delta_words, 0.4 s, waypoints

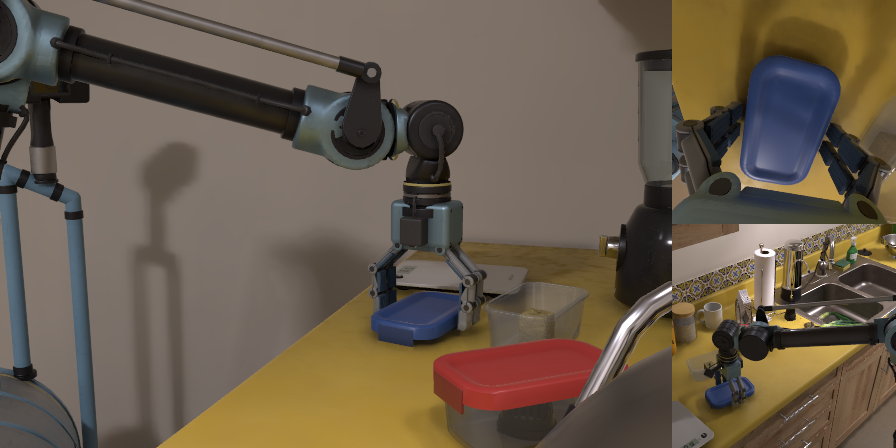R 119 289 941, 0 100 0, 83 0 -55, 113. Camera 304, 0 17 99, 100 1 0

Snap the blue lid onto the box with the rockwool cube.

R up 5 tipaway 0 close 26
